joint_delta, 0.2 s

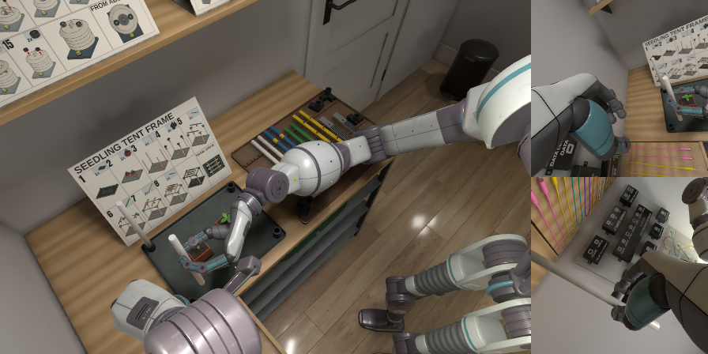R joints 38 28 -33 110 -110 27 65, 736 18 263, 95 30 -7, -30 95 3, 9, tips 21 44 152, 33 74 154, 9 74 154. L joints 84 51 -49 112 66 -86 31, 697 199 435, 0 0 -100, -94 34 0, 36, tips 21 -30 153, 34 -86 155, 9 -86 154. Torso joints 534. Base. Camera 532 303 1003, 4 -57 -82, -100 -6 -1

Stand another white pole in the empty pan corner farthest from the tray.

R523479458453577466382491t504535484i497482493m499483492 L499500500501500501500499t500500500i500500499m500500500 B500500500
